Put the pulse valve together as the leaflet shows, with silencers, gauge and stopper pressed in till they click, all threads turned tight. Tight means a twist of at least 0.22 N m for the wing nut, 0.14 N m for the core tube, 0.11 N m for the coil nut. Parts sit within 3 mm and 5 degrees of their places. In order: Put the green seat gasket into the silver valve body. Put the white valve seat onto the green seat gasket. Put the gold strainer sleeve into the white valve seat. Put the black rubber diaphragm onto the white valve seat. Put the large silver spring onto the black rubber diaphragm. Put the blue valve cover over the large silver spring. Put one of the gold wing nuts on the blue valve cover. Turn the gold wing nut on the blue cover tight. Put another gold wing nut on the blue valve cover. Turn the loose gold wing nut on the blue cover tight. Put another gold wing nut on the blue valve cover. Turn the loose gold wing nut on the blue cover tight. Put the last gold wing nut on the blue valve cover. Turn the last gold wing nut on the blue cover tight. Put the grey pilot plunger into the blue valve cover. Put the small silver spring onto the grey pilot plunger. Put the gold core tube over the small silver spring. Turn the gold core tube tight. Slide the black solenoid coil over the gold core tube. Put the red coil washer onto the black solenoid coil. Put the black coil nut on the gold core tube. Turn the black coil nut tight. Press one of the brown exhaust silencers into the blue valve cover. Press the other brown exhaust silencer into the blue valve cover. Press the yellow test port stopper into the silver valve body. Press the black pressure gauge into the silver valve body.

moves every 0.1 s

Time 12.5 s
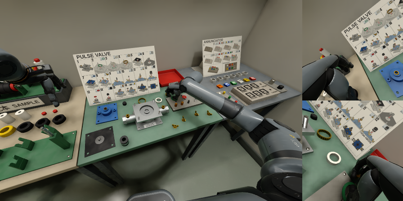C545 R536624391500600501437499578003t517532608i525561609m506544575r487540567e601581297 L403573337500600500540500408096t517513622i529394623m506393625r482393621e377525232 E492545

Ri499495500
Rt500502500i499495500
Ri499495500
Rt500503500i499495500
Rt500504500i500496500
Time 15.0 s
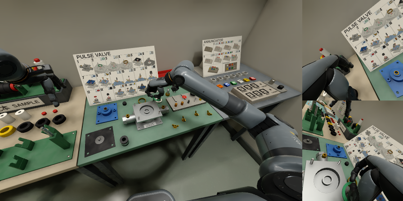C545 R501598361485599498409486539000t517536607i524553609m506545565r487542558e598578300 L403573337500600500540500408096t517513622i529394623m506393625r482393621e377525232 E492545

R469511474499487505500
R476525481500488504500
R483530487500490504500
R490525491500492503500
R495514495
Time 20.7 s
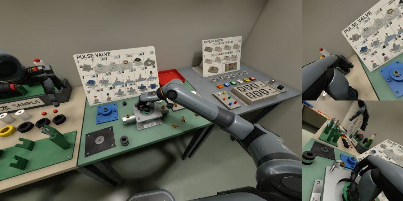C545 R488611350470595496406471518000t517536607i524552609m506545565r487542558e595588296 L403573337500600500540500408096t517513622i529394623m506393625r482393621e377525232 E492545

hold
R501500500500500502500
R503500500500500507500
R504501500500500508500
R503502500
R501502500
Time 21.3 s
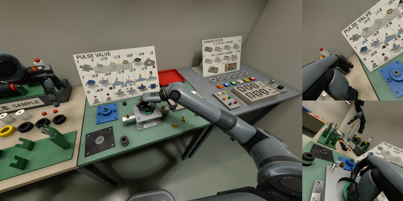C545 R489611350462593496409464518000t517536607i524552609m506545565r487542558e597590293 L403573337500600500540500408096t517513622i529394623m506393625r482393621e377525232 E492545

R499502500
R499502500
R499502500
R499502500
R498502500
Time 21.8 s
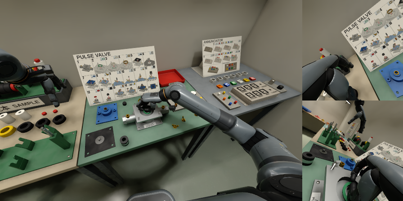C545 R489612350463593496408464518000t518536607i524552609m506545565r487542558e596590294 L403573337500600500540500408096t517513622i529394623m506393625r482393621e377525233 E492545

hold
hold
R499502499
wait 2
R499500499
R499498499
hold
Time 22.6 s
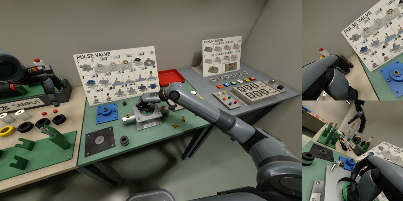C545 R489612350463593496408464518000t518536607i524552609m506545565r487542558e596590294 L403573337500600500540500408096t517513622i529394623m506393625r482393621e377525232 E492545

hold
Rt501504498
Rt500503499i500498499m500499501r500500501
Rm500499502
R502499501501501500500m500499503r500499502
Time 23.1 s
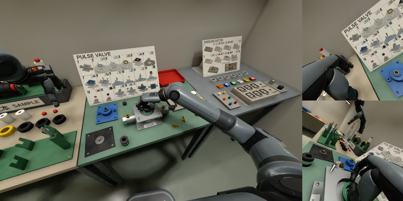C545 R488611350462593496409464518000t518537608i524553609m506544566r487542559e596590294 L403573337500600500540500408096t517513622i529394623m506393625r482393621e377525232 E492545

R504498502502501500500
hold
R501501501
R500503500
R499503500
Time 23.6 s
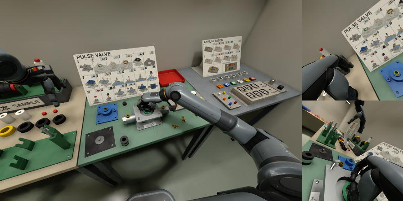C545 R489612351462593498409463518000t518537608i524553609m506544568r487541560e597590293 L403573337500600500540500408096t517513622i529394623m506393625r482393621e377525232 E492545

hold
R499501500
R498501500
R498501500
hold
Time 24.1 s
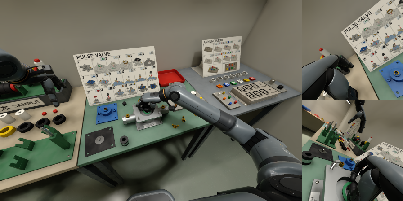C545 R489612351463593498409464518000t518537608i524552609m506544568r487541560e596591293 L403573337500600500540500408096t517513622i529394623m506393625r482393621e377525232 E492545

hold
Rt500503498i500497498
Rm500501499r500500499
Rt501504498i500496498m500501498r500501499
Rr500501498
Rm500500498
R499499500
R499497500
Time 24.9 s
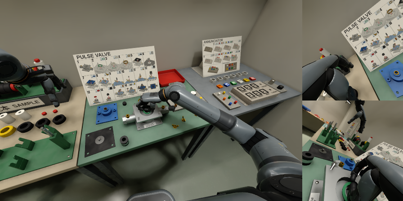C545 R488612351463593498409464518000t518536608i524552609m506544565r487542558e596590293 L403573337500600500540500408096t517513622i529394623m506393625r482393621e377525232 E492545

R499497501
Rt500503499i500498499
R500499500m500500502r500500501
Rr500499502
Rm500500503
hold
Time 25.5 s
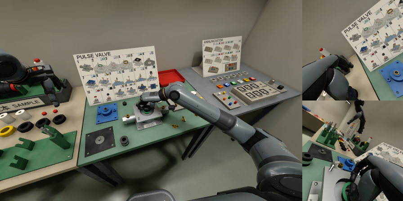C545 R488611351462593498409463518000t517536608i524552609m506544567r487541560e596590294 L403573337500600500540500408096t517513622i529394623m506393625r482393621e377525232 E492545

R500501500499500499500
R500502500497499495500
R499502500497499492500
R499502500498500492500
R499502500500500494500
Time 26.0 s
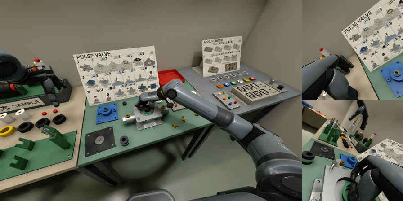C545 R488612351471596494406473519000t517536608i524552609m506544568r487541560e595588297 L403573337500600500540500408096t517513622i529394623m506393625r482393621e377525232 E492545

R500502500500500497500
hold
R500501500
R500501500
R500502500
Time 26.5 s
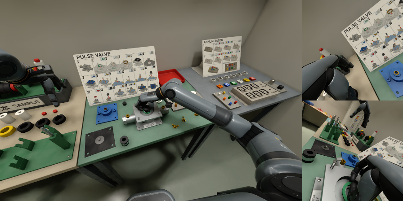C545 R488613351474596494405475519000t517536608i524552609m506544568r487541560e594588298 L403573337500600500540500408096t517513622i529394623m506393625r482393621e377525232 E492545

hold
hold
R500501500
R499500500
Ri500497498m500500499
Rt501504498r500501499
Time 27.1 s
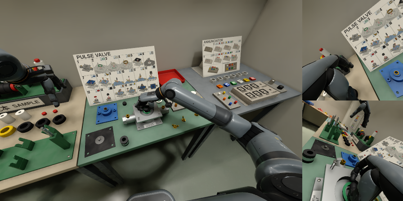C545 R488613351474596494405475519000t517537608i524552609m506544568r487541560e594588298 L403573337500600500540500408096t517513622i529394623m506393625r482393621e377525232 E492545

Rm500500498
hold
Rr500500499
hold
hold
R499501499
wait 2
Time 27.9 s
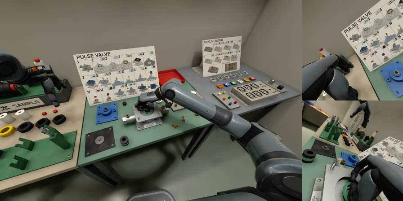C545 R488613351474596494405475519000t517537608i524552609m506544566r487542559e594588298 L403573337500600500540500408096t517513622i529394623m506393625r482393621e377525232 E492545

Rm500500499
hold
R500500500t500502499i500498499
Rt500501500i500499500m500500501
R500499500t500499500i500501500m500500501
R500498500t500498500i500502500
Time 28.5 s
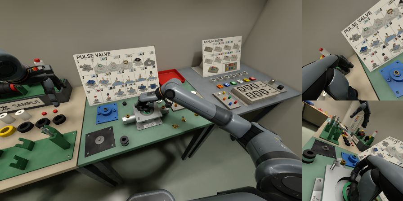C545 R488612350474596494405475519000t517536608i524553610m506544566r487542559e594588298 L403573337500600500540500408096t517513622i529394623m506393625r482393621e377525232 E492545

R500494500t500497500i500503500
R500487500t500495500i500506500m500500501r500500501
R500481500t500493500i501509500m500499504r500499504
R500478500t501495500m500500506r500499505
R500482500t500499500i500504500m500500506r500499505
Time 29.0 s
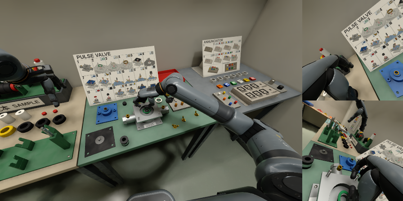C545 R488604350474596494405475518007t517529608i525562610m506544571r487541563e594585299 L403573337500600500540500408096t517513622i529394623m506393625r482393621e377525232 E492545

R500491500t500501500m500500504r500499504
hold
Rm500500501r500500502
Rm500500501
Rt500499501i500501501
Rt500493508i501510510
Rt500481515i502526516
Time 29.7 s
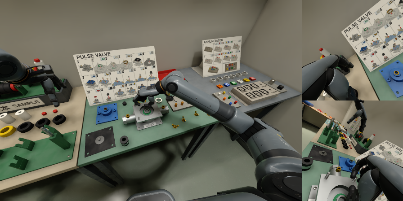C545 R488603350474596494405475518009t517529610i525565613m506544575r487540567e594584300 L403573337500600500540500408096t517513622i529394623m506393625r482393621e377525232 E492545

Rt500464514i503536513
Rt500466507i503531504
Rt500477500
Rt500489497i500506498
hold
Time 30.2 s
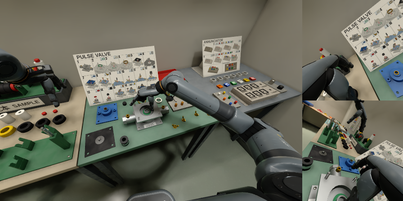C545 R488603350474596494405475519068t517490623i529604624m506544575r487540567e594584300 L403573337500600500540500408096t517513622i529394623m506393625r482393621e377525232 E492545

hold
Ri500501500
hold
hold
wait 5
R504490506500504498500t500511502i499496501
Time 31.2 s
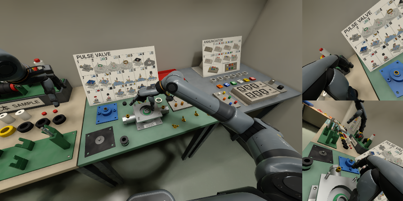C545 R488603350474596494405475518071t517487621i529606624m506544575r487540567e594584300 L403573337500600500540500408096t517513622i529394623m506393625r482393621e377525232 E492545

R509481513500507496500t500517502i499491501
R518484525500510495500t500518502i499488501
R525495535500513493500t500512500i499487500
R529503540500514493500t500506500i499488500
R530509541500514493500t500508500i499494500
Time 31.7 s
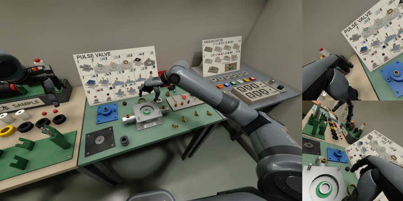C545 R498598365483598498408485537043t517507623i527588625m506544575r487540567e595578303 L403573337500600500540500408096t517513622i529394623m506393625r482393621e377525232 E492545

R528516540500514493500t500501500i500496500
R526522537500514492500
R521530531500514492500
R517536524500513493500
R511534516501511494500
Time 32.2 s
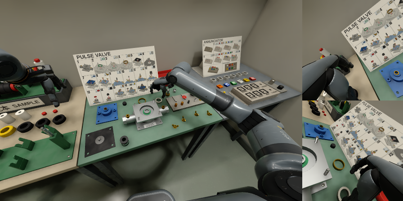C545 R511611384496600500420497559039t517508624i527585625m506544575r487540567e593578305 L403573337500600500540500408096t517513622i529394623m506393625r482393621e377525232 E492545

R507526510501508496500
R503514505501504498500
hold
hold
hold
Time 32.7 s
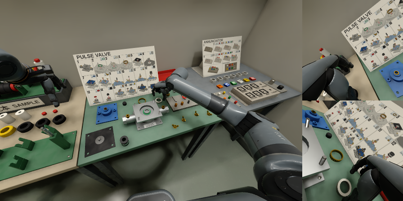C545 R513619387500600501424499565039t517508624i527585625m506544575r487540567e591581304 L403573337500600500540500408096t517513622i529394623m506393625r482393621e377525232 E492545

hold
R500505500
R500510500
R500513500
R500513500500501500500
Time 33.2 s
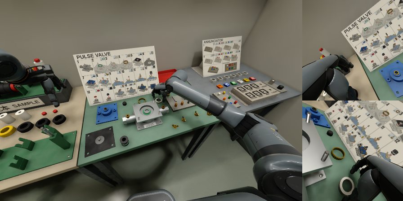C545 R513623387500600501424499565039t517508624i527585625m506544575r487540567e591582304 L403573337500600500540500408096t517513622i529394623m506393625r482393621e377525232 E492545

R500511499
R500508499
R500504500
hold
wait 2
Rt500504500i499494500
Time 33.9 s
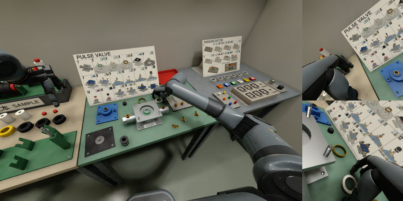C545 R513626387500600501425499566039t517508624i527585625m506544575r487540567e591583303 L403573337500600500540500408096t517513622i529394623m506393625r482393621e377525232 E492545

Rt500509500i499489500
Rt500510500i499488500
Rt500509500i499495500
Rt500498500
Rt501501500i500495499m500500499r500500499
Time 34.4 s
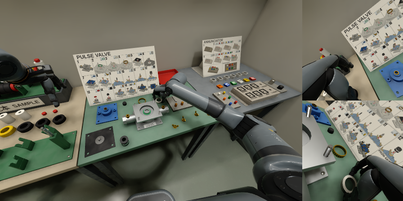C545 R513626387500600501425499566027t516516624i526575625m506544575r487540567e591583303 L403573337500600500540500408096t517513622i529394623m506393625r482393621e377525232 E492545

Rt501506499i499488498m500500497r500500497
Rt501512498i499486497
Ri499489497m500500497r500500497
Rt501516498i499486497m500500497r500500497
Rm500500497r500500497
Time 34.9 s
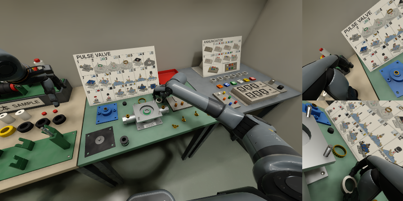C545 R513626387500600501425499566025t516516623i526572624m506544571r487540563e591583303 L403573337500600500540500408096t517513622i529394623m506393625r482393621e377525232 E492545

Rm500500497r500500497
Rt503515498i499485497m500500497r500500497
R500499500
R500496500m500500497r500501498
R500489500
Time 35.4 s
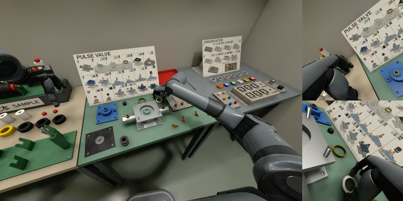C545 R513625387500600501425499566025t516517623i526572625m506544567r487541559e591583303 L403573337500600500540500408096t517513622i529394623m506393625r482393621e377525232 E492545

R500478500500500501500
R499467498m500501498r500501498e507485504
R498457494501500502500e509484503
R493455486501500502500e509487500
R487459475502500502500
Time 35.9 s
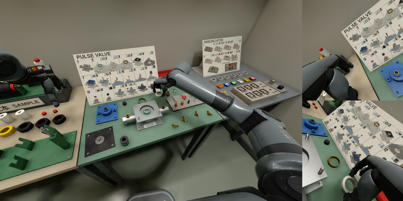C545 R512607384497600502425496566025t516517623i526572625m506545564r486542556e594577305 L403573337500600500540500408096t517513622i529394623m506393625r482393621e377525232 E492545

R482465467501500502500
R480472462501500503500
R478478459501500503500
R477487456501499502500
R478501459501499502500
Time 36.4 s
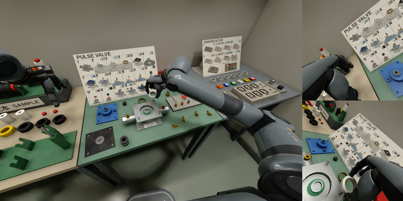C545 R501594363493600506425491566025t516517623i526572625m506545564r486542556e598577302 L403573337500600500540500408096t517513622i529394623m506393625r482393621e377525232 E492545

R481520466501500503500
R486530475
R492529484500500502500
R496521491
R498510496
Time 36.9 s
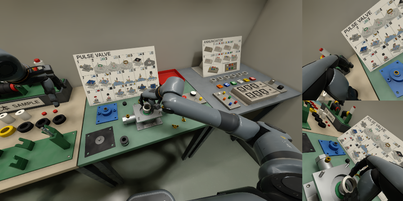C545 R495606351489599507426487566025t516517623i526572625m506545564r486542556e598585296 L403573337500600500540500408096t517513622i529394623m506393625r482393621e377525232 E492545

hold
hold
hold
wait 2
R501499501
hold
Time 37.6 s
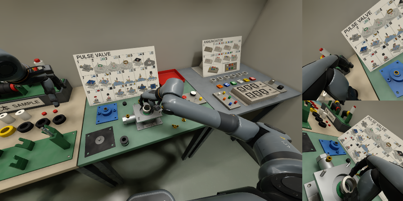C545 R495606351489599506426488566025t516517623i526572625m506545564r486542556e598585296 L403573337500600500540500408096t517513622i529394623m506393625r482393621e377525232 E492545

hold
R500500500501500500500
hold
hold
R501502499
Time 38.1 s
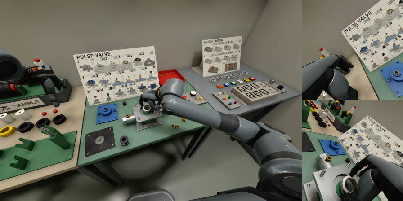C545 R495606351489599507426487565025t516517623i526572625m506545564r486542556e598585296 L403573337500600500540500408096t517513622i529394623m506393625r482393621e377525232 E492545

R501504499
R501505499501500500500
R501505499
R501505499
R501504500
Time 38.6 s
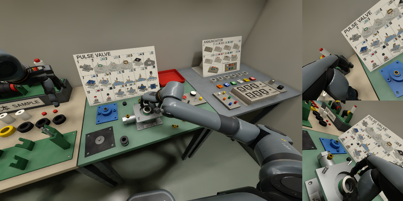C545 R495609351489599508426486565025t516517623i526572625m506545564r486542556e599586295 L403573337500600500540500408096t517513622i529394623m506393625r482393621e377525232 E492545

R500503500
R499502500
R498502501500500499500t504514498r500501500
R499501501499500498500
R499500501498500497500
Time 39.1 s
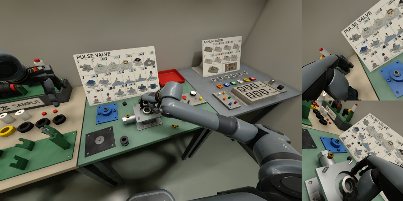C545 R495610351491599507425488565025t517516624i526572625m506545564r486543556e598587295 L403573337500600500540500408096t517513622i529394623m506393625r482393621e377525232 E492545

R498501501497500496500
R498502500497500494500
R499501501497500494500
R499500500498500496500
R500500500
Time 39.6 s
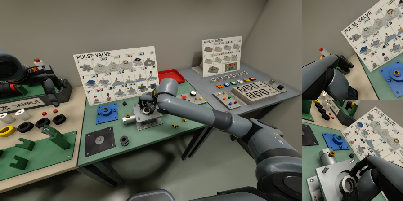C545 R494611351499600503425498566025t518516624i526572625m506545564r486543556e594585300 L403573337500600500540500408096t517513622i529394623m506393625r482393621e377525232 E492545

Rt501515498
hold
Rt501511498i499489497
Rt501504500i500496500
R500499500t501499500i500501500
